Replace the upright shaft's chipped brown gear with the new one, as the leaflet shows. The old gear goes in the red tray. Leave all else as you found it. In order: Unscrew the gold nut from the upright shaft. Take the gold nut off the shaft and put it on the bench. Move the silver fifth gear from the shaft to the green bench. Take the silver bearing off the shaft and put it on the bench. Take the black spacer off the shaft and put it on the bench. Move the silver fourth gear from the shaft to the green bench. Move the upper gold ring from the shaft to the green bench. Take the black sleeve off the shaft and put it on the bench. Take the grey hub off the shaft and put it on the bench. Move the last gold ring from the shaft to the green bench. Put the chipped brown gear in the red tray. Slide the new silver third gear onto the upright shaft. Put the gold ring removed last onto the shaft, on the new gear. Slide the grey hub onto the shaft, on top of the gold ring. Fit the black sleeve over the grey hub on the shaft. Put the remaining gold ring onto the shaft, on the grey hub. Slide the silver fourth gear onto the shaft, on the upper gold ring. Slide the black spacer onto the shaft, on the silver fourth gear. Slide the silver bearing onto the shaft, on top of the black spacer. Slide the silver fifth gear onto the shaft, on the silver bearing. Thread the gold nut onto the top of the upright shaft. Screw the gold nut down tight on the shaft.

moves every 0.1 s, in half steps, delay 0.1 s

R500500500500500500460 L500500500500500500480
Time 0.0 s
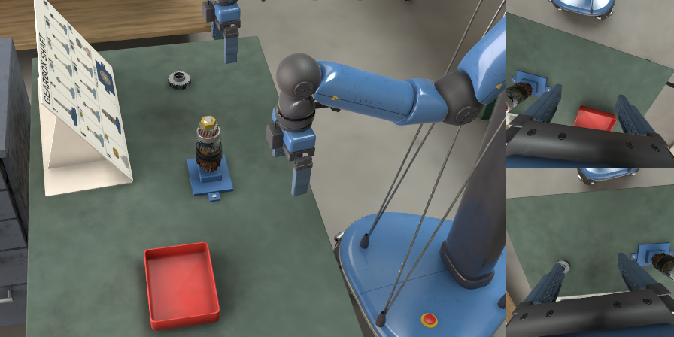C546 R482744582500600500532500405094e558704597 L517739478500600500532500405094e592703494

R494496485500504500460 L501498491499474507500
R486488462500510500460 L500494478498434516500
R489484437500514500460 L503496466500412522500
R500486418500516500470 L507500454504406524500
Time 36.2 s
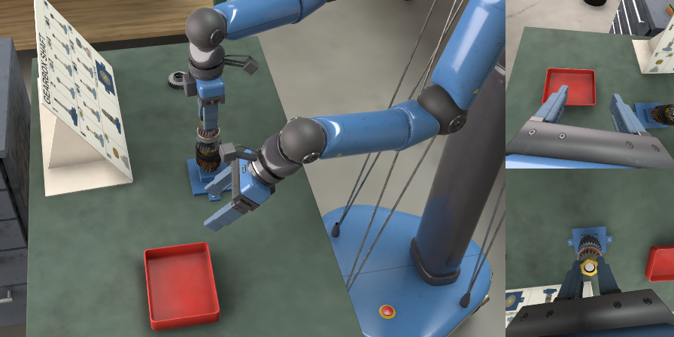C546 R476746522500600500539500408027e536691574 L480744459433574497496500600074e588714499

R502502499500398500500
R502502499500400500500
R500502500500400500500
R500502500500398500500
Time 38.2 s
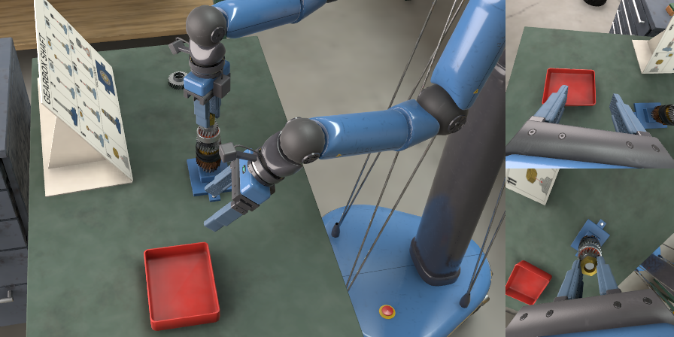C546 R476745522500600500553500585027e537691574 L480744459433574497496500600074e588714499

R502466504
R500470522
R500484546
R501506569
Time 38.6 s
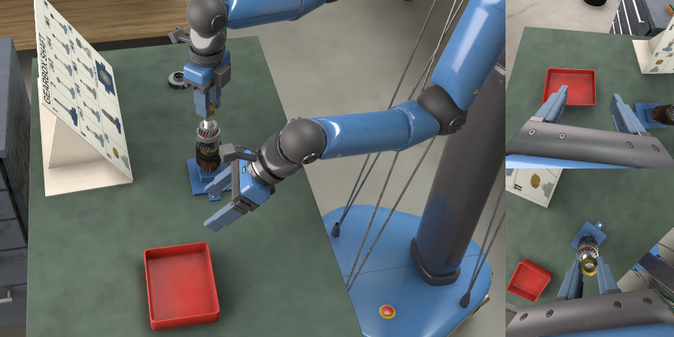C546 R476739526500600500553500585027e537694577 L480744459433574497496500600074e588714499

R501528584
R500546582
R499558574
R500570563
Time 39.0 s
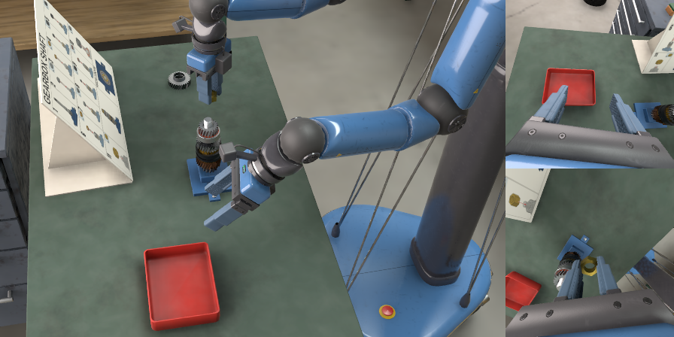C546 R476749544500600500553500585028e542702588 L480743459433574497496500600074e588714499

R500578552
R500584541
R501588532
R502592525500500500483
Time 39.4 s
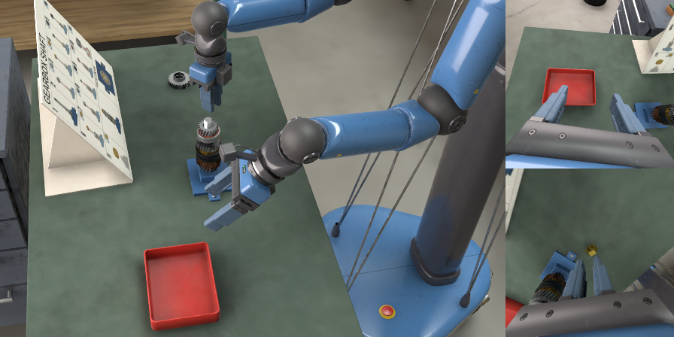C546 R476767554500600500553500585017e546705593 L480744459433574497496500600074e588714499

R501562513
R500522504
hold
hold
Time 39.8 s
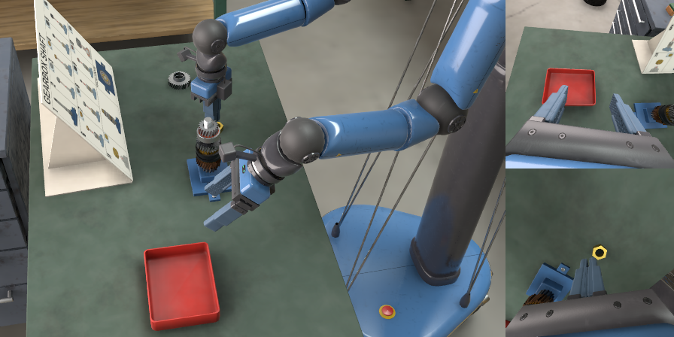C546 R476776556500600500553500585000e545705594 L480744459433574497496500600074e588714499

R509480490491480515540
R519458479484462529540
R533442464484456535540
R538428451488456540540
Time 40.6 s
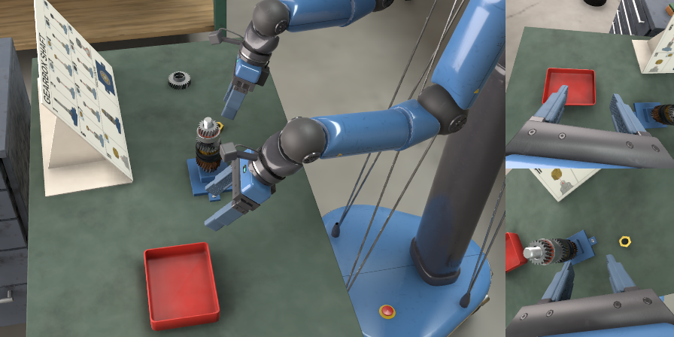C546 R487751538457588481495519598057e570715602 L480743459433574497496500600074e588714499

R492450425518466549500
R466476430519470546500
R450504447514482529500
R442524470
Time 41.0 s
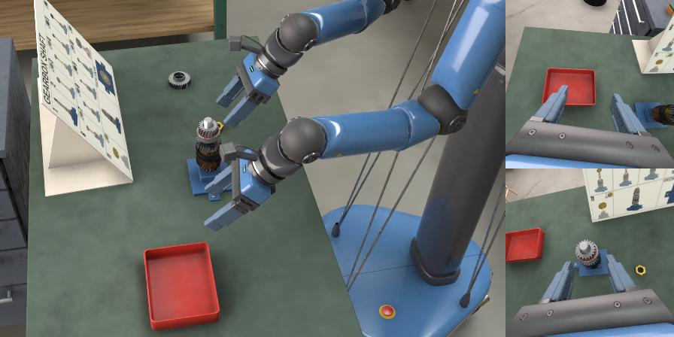C546 R482745523436575481471500596057e569714596 L480743459433574497496501600074e588714499

R451526486
R468518492498498501474
R485510495
R496502500
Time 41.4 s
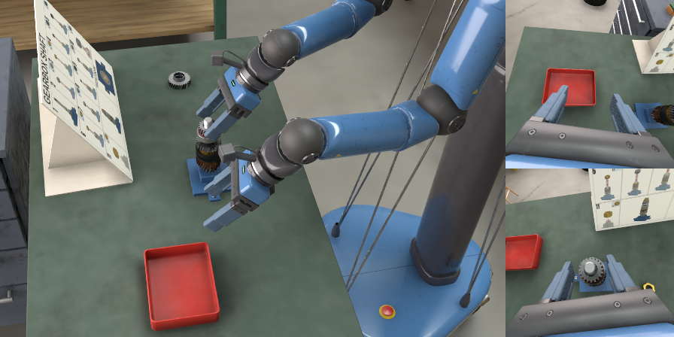C546 R474750521436574480470500595057e565712593 L480744459433574497496500600074e588714499

hold
hold
hold
hold
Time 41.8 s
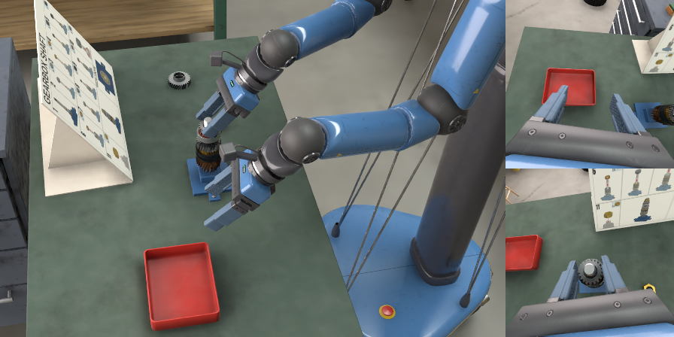C546 R474750521436574480470500595041e564712592 L480744459433574497496500600074e588714499

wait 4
R500498500
hold
hold
R501480502
R503460501
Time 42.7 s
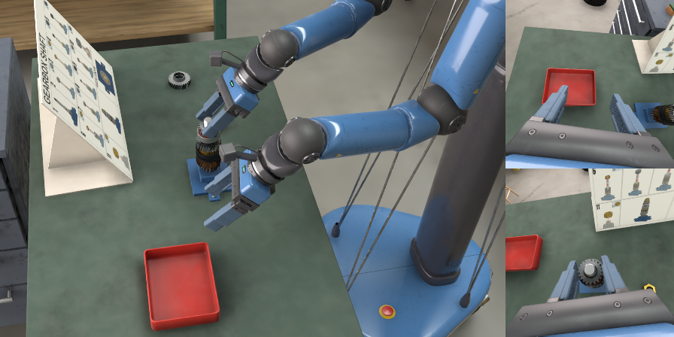C546 R474748521436574480470500595041e564712592 L480744459433574497496500600074e588714499

R503448501
R499444503
R491458519500502500500
R480480541500504500500
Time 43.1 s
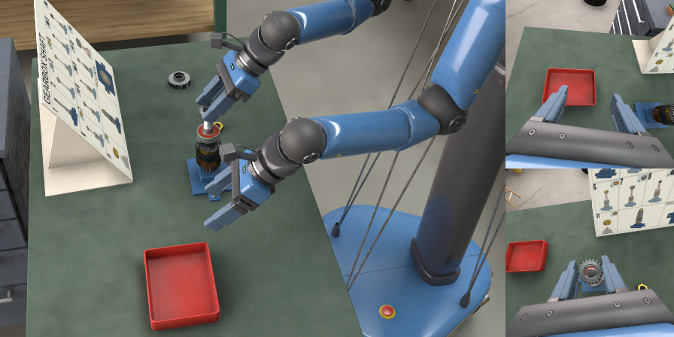C546 R473738523436574480471500596041e563711592 L480744459433574497496500600074e588714499

R470506563500504500500
R465526576500504500500
R465544576500504500500
R470558569500504500500
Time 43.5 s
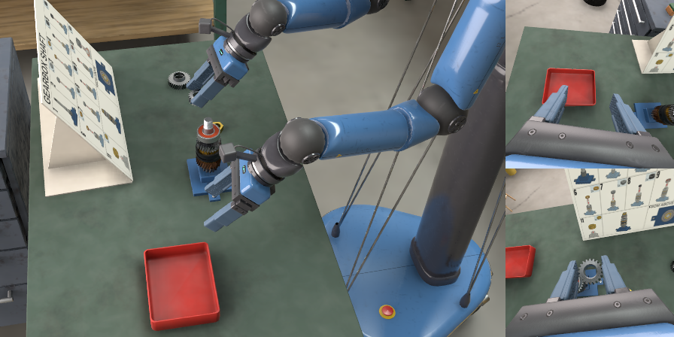C546 R466743538436575482473500596041e564713599 L480744459433574497496500600074e588714499

R474568557501504502500
R479578548500506500500
R483582537
R486588530500504500500
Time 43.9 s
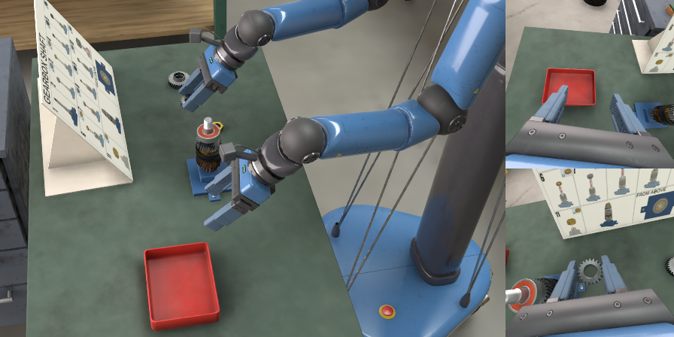C546 R461760549435575484477500597041e565714603 L480744459433574497496500600074e588714499

R492592523501504502500
R495590515501504502500
R499576507500504500500
R499556503
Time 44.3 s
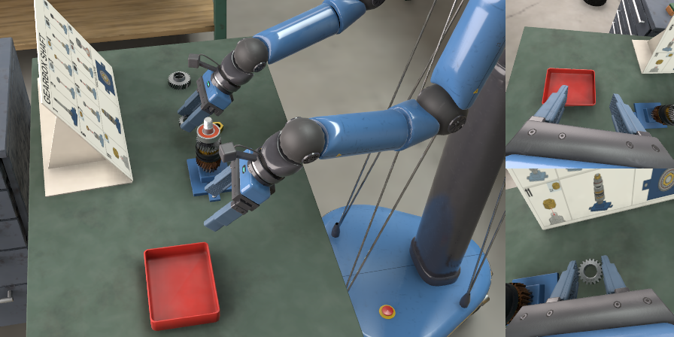C546 R459779553434574486480500598041e563713602 L480744459433574497496501600074e588714499

R500538500500502500500
R502526499500502500514
R502512499
hold
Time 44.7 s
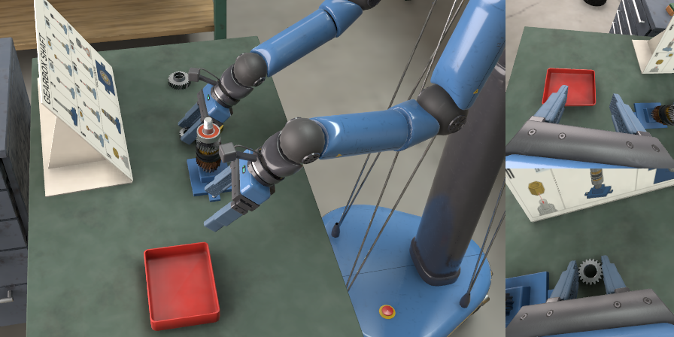C546 R459786552434574487481500598041e561713600 L480744459433574497496500600074e588714499

hold
hold
hold
hold
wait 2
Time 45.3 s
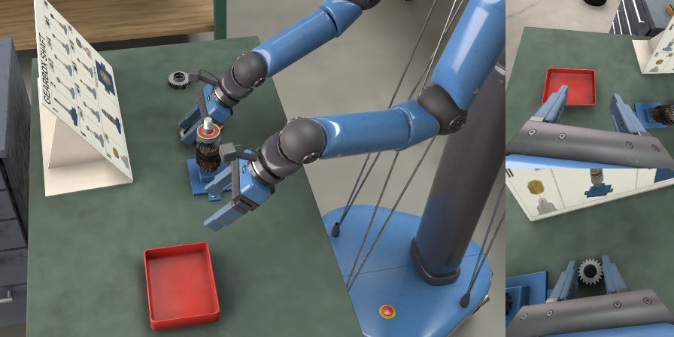C546 R459785553434574487481500598055e561713600 L480744459433574497496500600074e588714499

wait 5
R500500500
hold
R498500501
hold
hold
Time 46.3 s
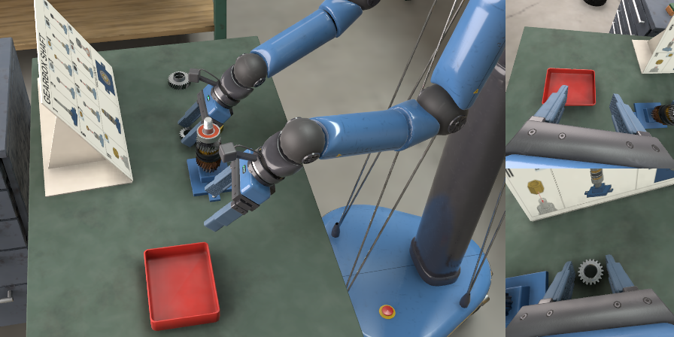C546 R459786553434574487481500598055e560713600 L480744459433574497496500600074e588714499

R502478499
R506454500500500500510
R526444504500498500500
R548442506500496500500
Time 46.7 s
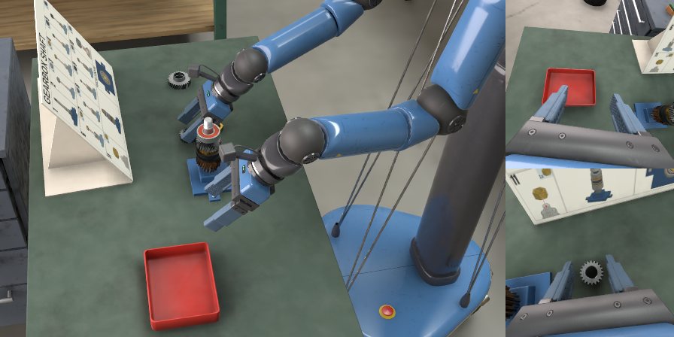C546 R460779553434574487481500598055e565714603 L480744459433574497496500600074e588714499

R560440492500496500500
R562440476500496500500
R560442466500494500500
R555446460
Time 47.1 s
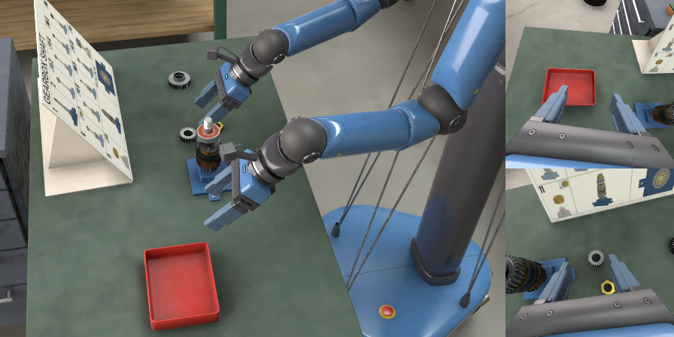C546 R473766550435574485477500597065e575716608 L480743459433574497496500600074e588714499

R551446450500496500500
R547446446500494500500
R539448438
R530452431500496500500
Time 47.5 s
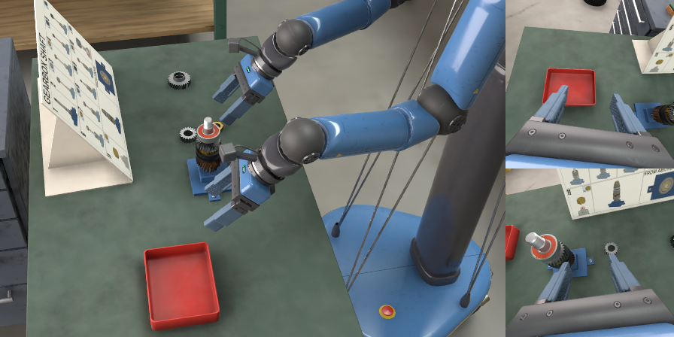C546 R483755541435574483474500597065e577717608 L480744459433574497496500600074e588714499

R505466430500494500500
R478482433
R455506450
R446524471
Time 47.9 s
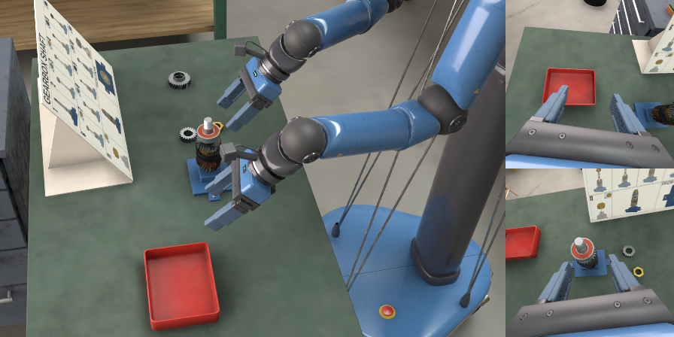C546 R483748524436574481471500596065e569714596 L480743459433574497496501600074e588714499

R453526485
R469518494500498500500
R486508497
hold
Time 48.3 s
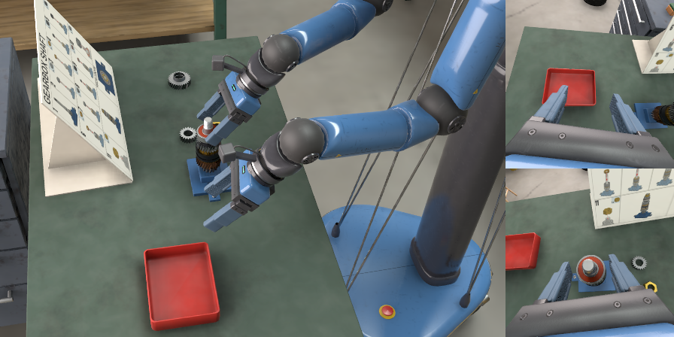C546 R474753521436574481470500596065e564712592 L480744459433574497496500600074e588714499

hold
R501502502500500500474
hold
hold
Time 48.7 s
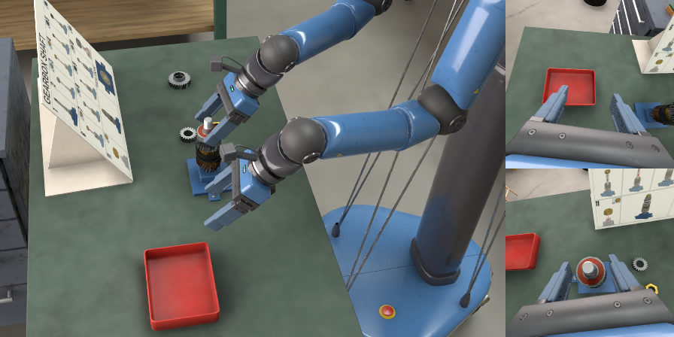C546 R474753521436574480470500596065e564712592 L480744459433574497496500600074e588714499

R500500500
hold
hold
hold
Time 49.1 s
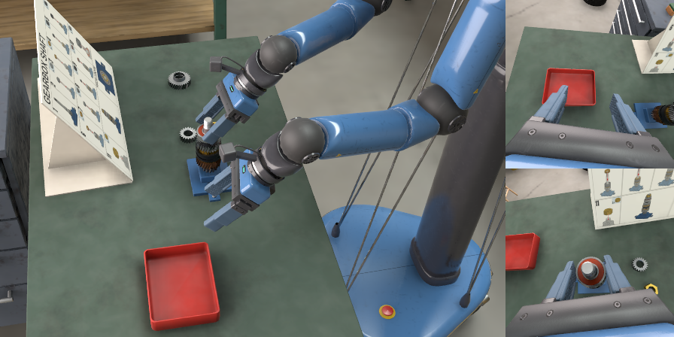C546 R474753521436574480470500596049e564712592 L480744459433574497496500600074e588714499

hold
R500486500
R500470500
R500454500
R501446502
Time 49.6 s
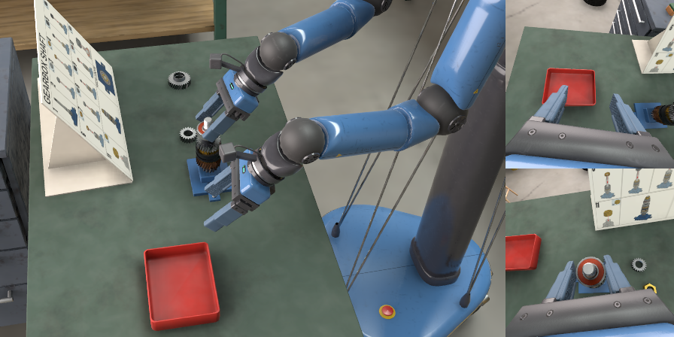C546 R474749521436574480470500596049e564712592 L480744459433574497496500600074e588714499

R501446502
R498452501
R489460509
R474472520
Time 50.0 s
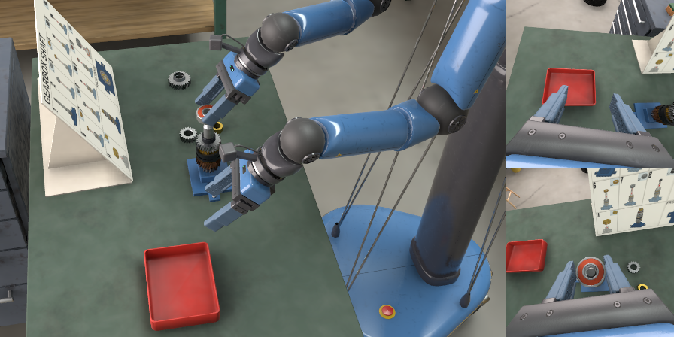C546 R474739521436574480470500595049e563711591 L480744459433574497496500600074e588714499

R457506531
R444540541
R442560544
R448568541
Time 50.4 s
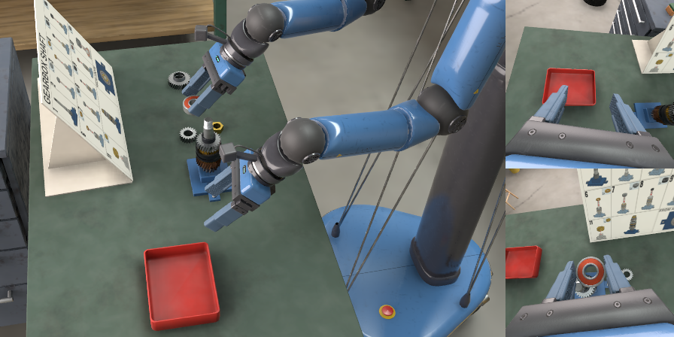C546 R463742529436574480470500596049e559711593 L480744459433574497496500600074e588714499

R455572536
R458576533
R463580531
R466582527
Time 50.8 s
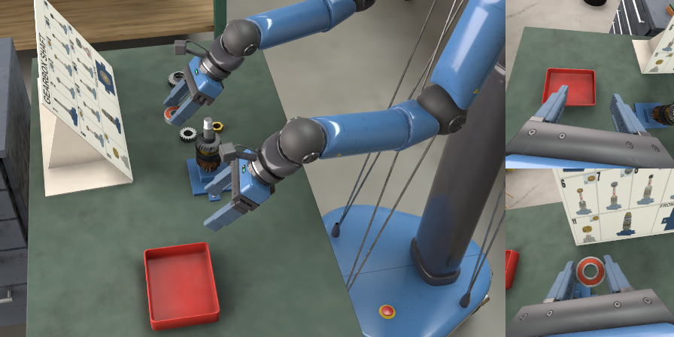C546 R453759537436574480470500596049e554709595 L480744459433574497496500600074e588714499

R471586523
R475586519
R486574513
R495556504
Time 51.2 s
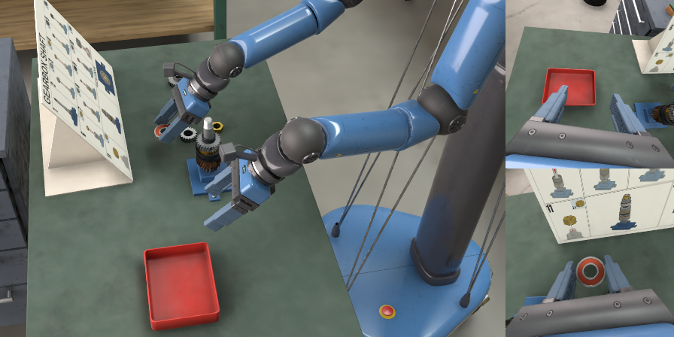C546 R446778542436574480471500596049e547706592 L480744459433574497496501600074e588714499

R500538500
R502524499500500500514
R503512501
hold
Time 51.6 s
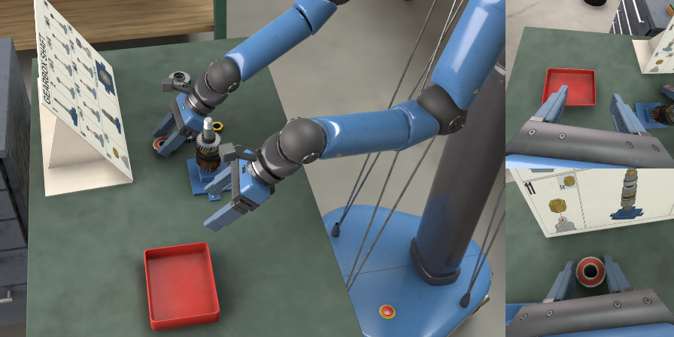C546 R446786542436574480471500596049e543703590 L480744459433574497496500600074e588714499

hold
hold
hold
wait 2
R500478500
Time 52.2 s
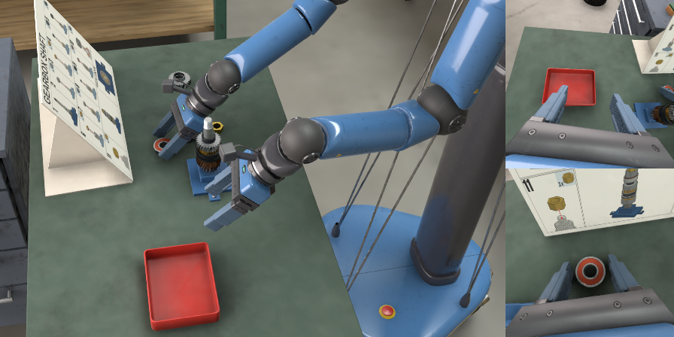C546 R446786542436574480470500596063e543703590 L480744459433574497496500600074e588714499

R504456500
R524446511
R548446521500500500482
R566444518
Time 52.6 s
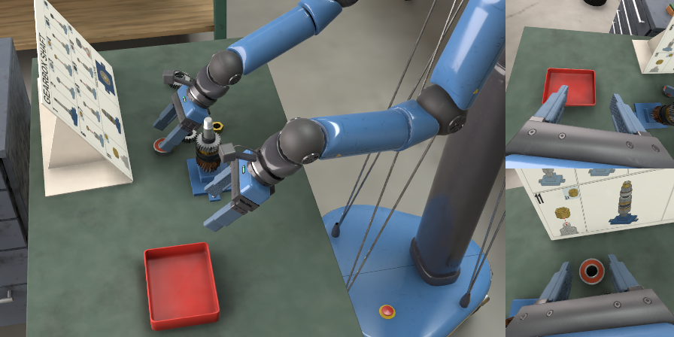C546 R450776544436574480470500596063e554710597 L480744459433574497496500600074e588714499

R577442507
R583442496
R583444487
R582446478
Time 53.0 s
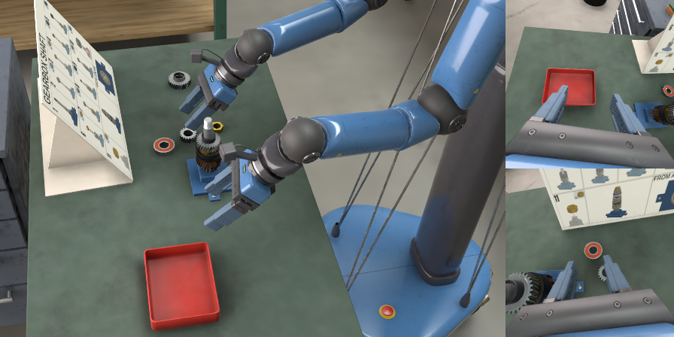C546 R467763544436574480470500595045e570715604 L480743459433574497496500600074e588714499

R582448472
R576452459
R568456445
R535472433
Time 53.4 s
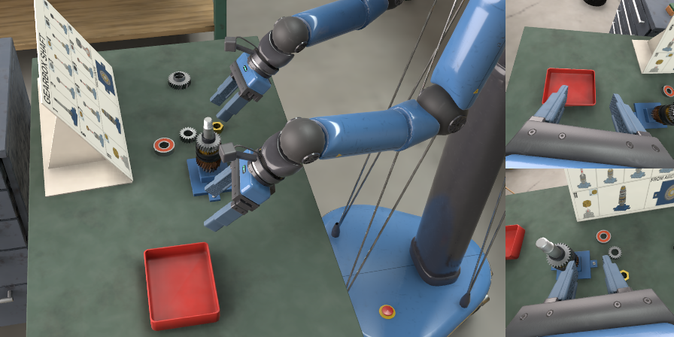C546 R484752537436574480470500596045e576716606 L480743459433574497496500600074e588714499

R490496424
R456516436
R442528461
R448528481
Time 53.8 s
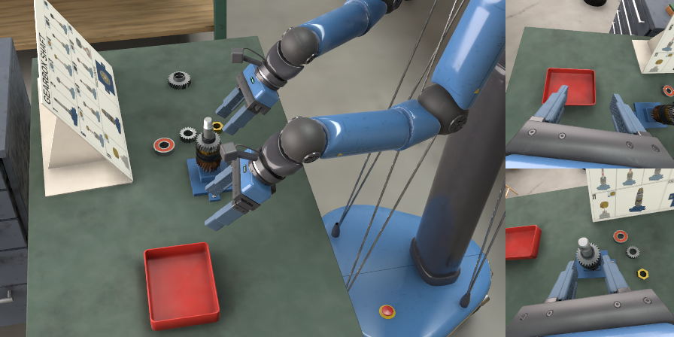C546 R481752523436574481471499596045e567713595 L480744459433574497496500600074e588714499

R464520491
R481510497
hold
hold
